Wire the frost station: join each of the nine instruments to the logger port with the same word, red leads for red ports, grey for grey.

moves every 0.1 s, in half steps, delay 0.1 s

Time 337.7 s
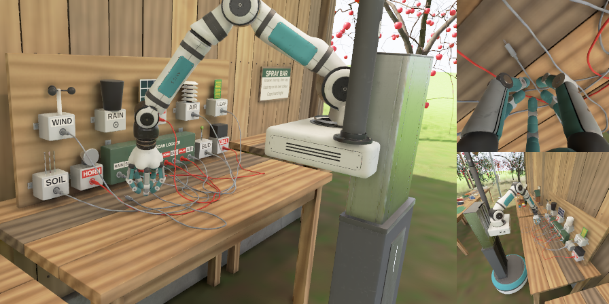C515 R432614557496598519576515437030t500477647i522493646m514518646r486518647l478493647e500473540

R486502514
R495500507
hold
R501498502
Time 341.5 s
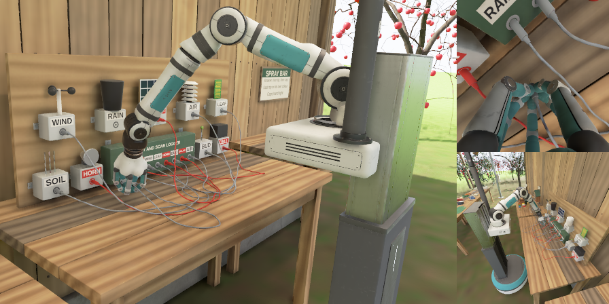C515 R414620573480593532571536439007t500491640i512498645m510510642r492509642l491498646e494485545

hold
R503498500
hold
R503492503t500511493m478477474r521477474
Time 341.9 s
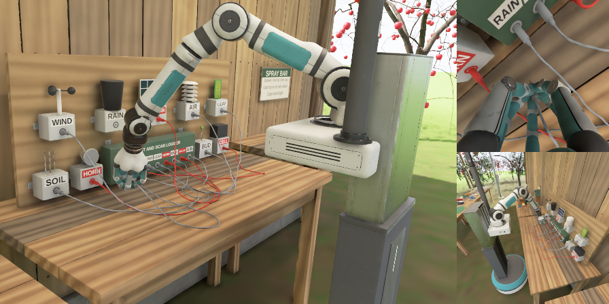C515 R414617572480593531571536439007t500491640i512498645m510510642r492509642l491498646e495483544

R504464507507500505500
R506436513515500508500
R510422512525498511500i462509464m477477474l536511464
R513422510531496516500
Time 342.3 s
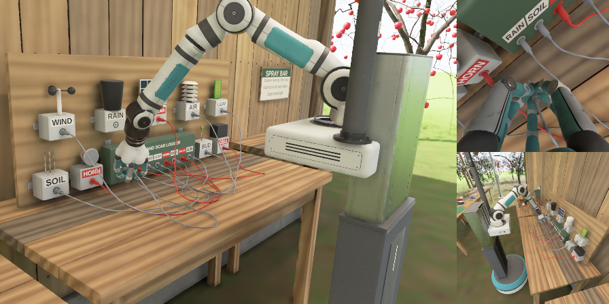C515 R415608575476589538570543443007t500491640i512498645m509510642r492509642l491498646e497478544

R515422506532492520500
R519424505530490524500
R521424503523488528500t500510494r522478474l536512464
R519424505518486532500
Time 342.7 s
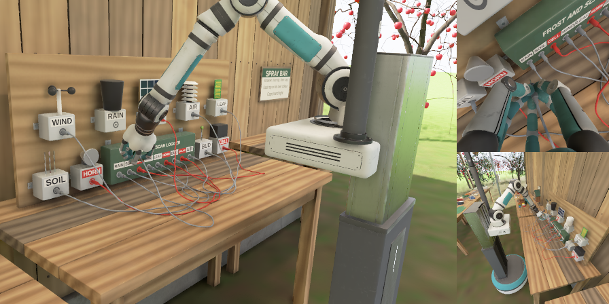C515 R418591576461574555564565459007t500491640i511498645m509510642r492509642l491498646e505466539

R515424511512486534500
R504428517507486536500
R484438531501488536500i462509463m476478473r522478473l536512463
R467452538499492530500
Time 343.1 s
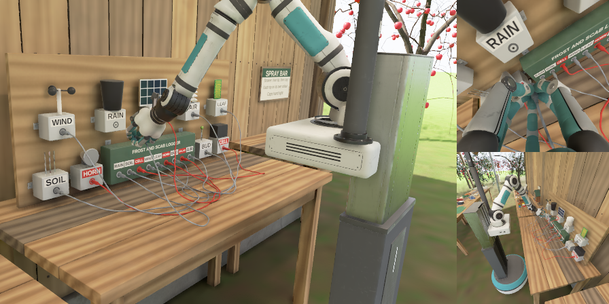C515 R419575579438556555549582470007t500491640i511498645m509510642r492509642l491498645e515456539

R464472538499498521500
R470488527502502512500
R483496514501502504500
R495494507t500509495r523478473
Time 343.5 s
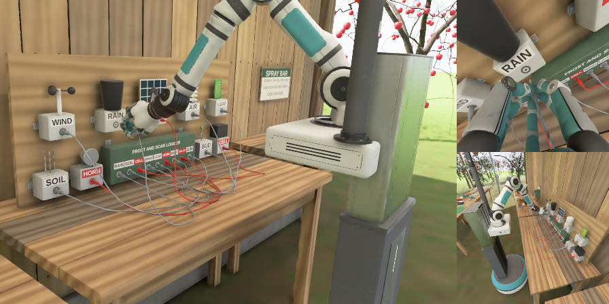C515 R411570586431548554538588471007t500491640i511498645m509510642r492509642l491498645e514457543

R503496503
hold
Ri461509462m475479473
hold
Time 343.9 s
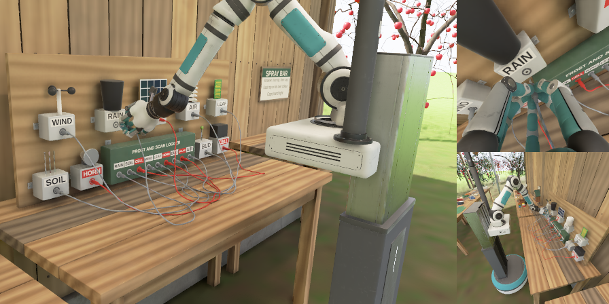C515 R411570587431548554538588471007t500491641i511498645m509510642r492509642l491498645e514457544

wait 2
Rt500508495r524479472l537512462
hold
R497498505503500503500
R485500513505498509500
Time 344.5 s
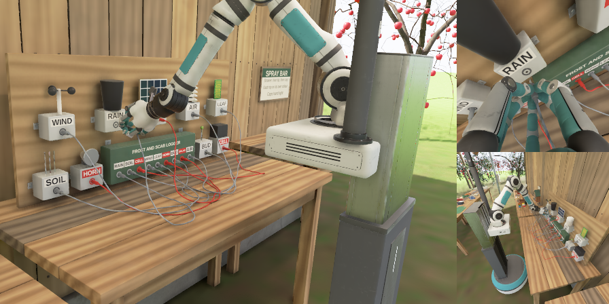C515 R411570587431547554538588471007t500491641i511498645m509510642r492509642l491498645e514457544

R480502517505498509500
R486500514
R494496508t500507496i461509461m474479473
R497496505
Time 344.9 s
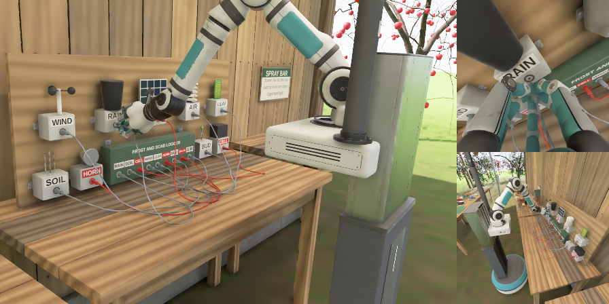C515 R406570590428543555534590474007t500491641i511498645m509510642r492509642l491498645e511461545

R497498505
R497498505
R498496504
hold
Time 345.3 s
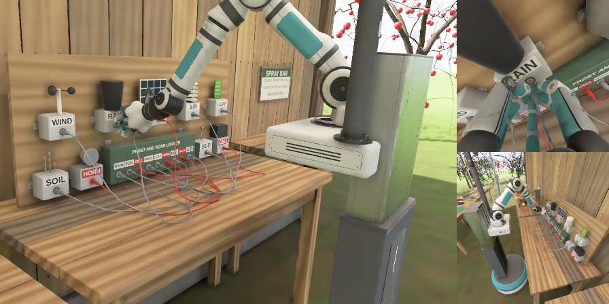C515 R405570591428543555534590474007t500491641i511498645m509510642r492509642l491498645e510461546

Rt500506496i460508460r525479471l537512461
hold
hold
R498498504t500506497
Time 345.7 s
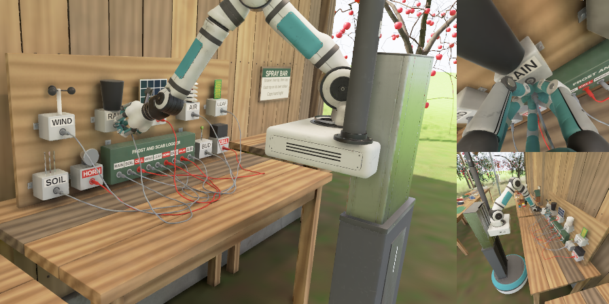C515 R405570591428543555534590474007t500490640i511498645m509510642r493509642l491498645e510461546

R495498507
R492498509t500505498m474480473
R492498509
R492498509
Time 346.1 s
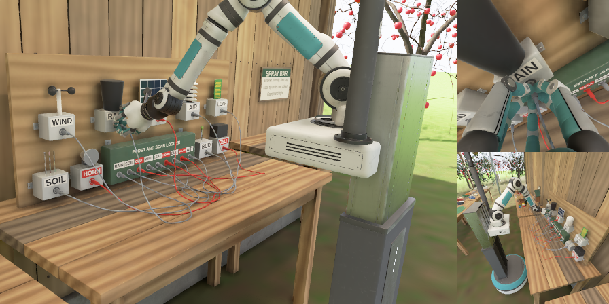C515 R404570592428543555534590474007t500490641i511498645m509510642r493509642l491498645e510462546

R489498512l538511461
R486498514m473480473
R484498516i460508459r525479471
R486496514t500515488i464510466m481475474r518476474l536510465
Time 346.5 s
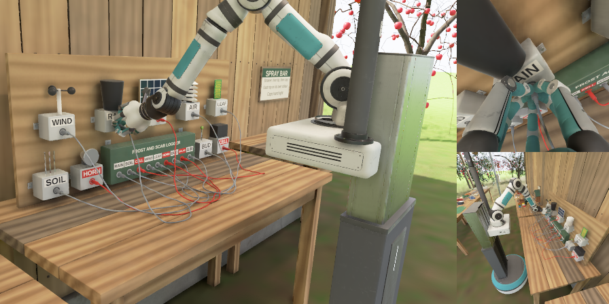C515 R403570592428543555534590474007t500491641i511498645m508510642r493510642l491498645e509463547

R481496518
R478498521i464510467
R475498523r519476475
R472498526
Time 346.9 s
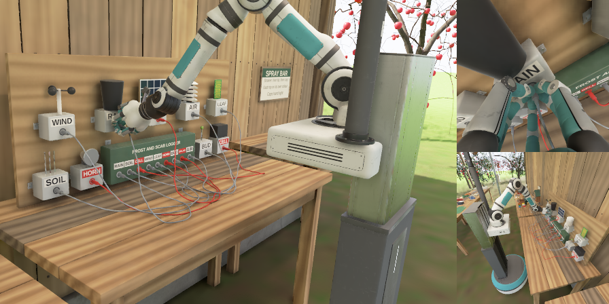C515 R403570593428544555535590474007t500492638i512499645m509511642r492510642l491499645e509463547

R498500504
Rt500512492l536508466
R497500505500500500500
hold
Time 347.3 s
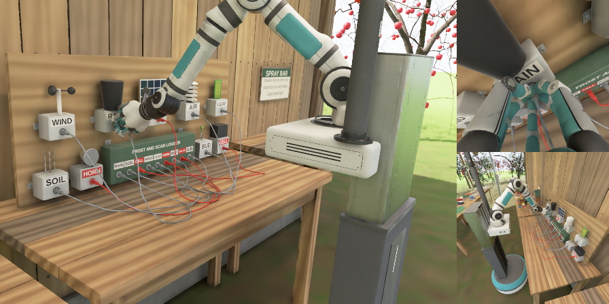C515 R403570593428543555534590474007t500492639i511499645m509511643r492510642l491499645e509463547

hold
hold
R501498502
hold
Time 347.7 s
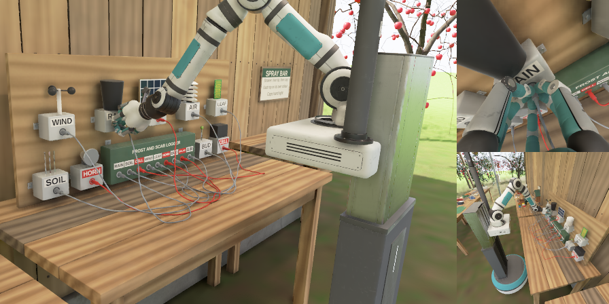C515 R403570592428543555534590474007t500492639i512499645m509511643r492509642l491499645e509463547

hold
hold
R503498500
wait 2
Rr520476475l535509466
Rt500509493i473507479m484481483r515482484l526507478
R500498503t500503498i492502495m494494496r506494496l507503495
R498498504t500499500i501500500m499500500r502500500l498500500
Ri501500500m499500500r502500500l498500500
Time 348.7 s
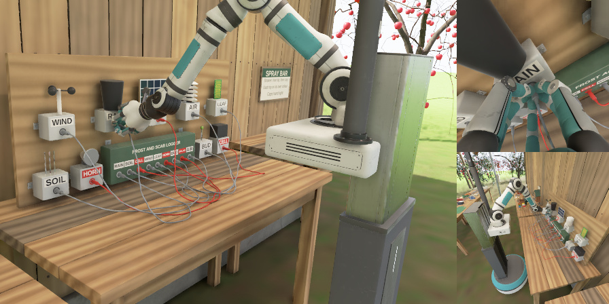C515 R403570592428543555534590474007t500492639i512499645m510511643r492510643l490498645e509462547

Rt500499500i501500500m499500499r502500499l498500500
Rm499500499r501500499
Rt500498501i501500500m501501499r500501499l498500500
Rt500498500i501500499m501501499r499501498
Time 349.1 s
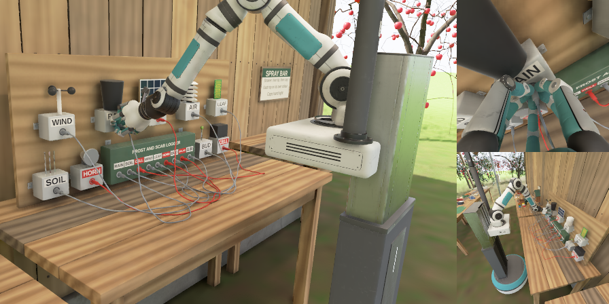C515 R402570593428543555535590474011t500490639i515498646m510513644r492512643l488498646e509463547

Rt500498500
Rr498500499
Rr499500500l500500499
Rm499499500
R504496499t500495504i504497501m500501502r499502503l496498501
Rt500493506i506496502m502503503r497504504l493496502
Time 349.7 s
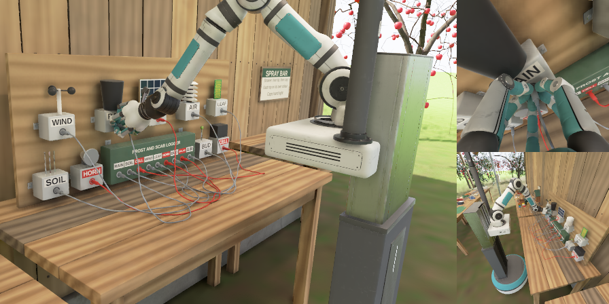C515 R402570593428543555534590474014t500488639i516498645m511513643r490513642l486498645e509463547

R509498495t500493505m502504502l493496501
R524498485t500494504i503497501m502503502r498503502
R540498472t500496502m501502501r499502501l497499500
R553498461498498491500i501499500r499502501
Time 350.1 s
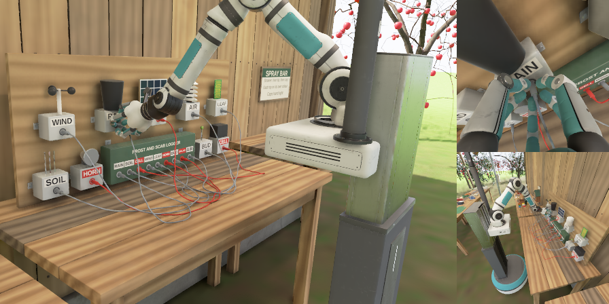C515 R406570590428543555534590474026t500480646i521494647m513517646r487516646l480494646e510461546

R561496455496498480500t500497501i502499500m501502501r499503501l498499501
R567494449490502472500t500494500i505498500m503505500r497505500l495498500
R572490446486506470500t500491500i508497500m505508500r495508500l492497500
R572480446483506473500t500489500i510497500m506509500r493509500l490496500
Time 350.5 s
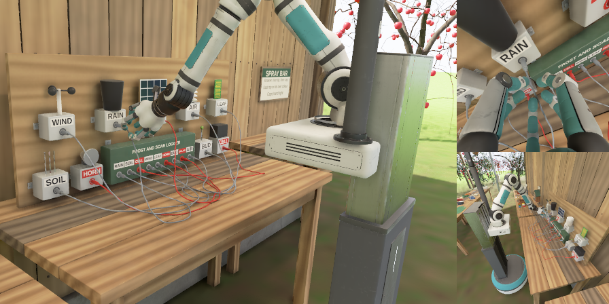C515 R419570580436556552548582469034t500475646i524492647m515520646r486520646l476492646e518454541

R569470448479506478500t500489500i511496500m507510500r493510500l489496500
R561464455479504484500t500489500i512496500m507510500r493510500l488496500
R552464462481502490500t500489500i512496500m507510500r493510500l488496500
R540468472486500496500t500489500i511497500m507509500r493509500l489497500
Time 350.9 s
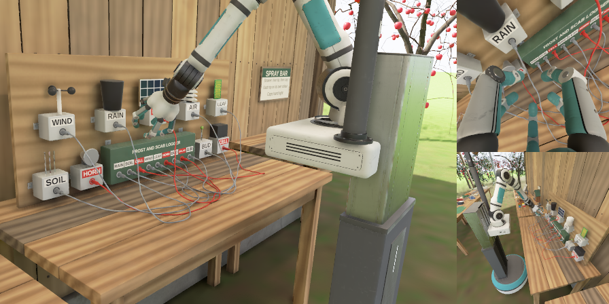C515 R433564569447572545557570457061t500461646i537488647m523531646r477531646l463488646e532444537

R529476481t500493500
R515486490497498500500
hold
hold
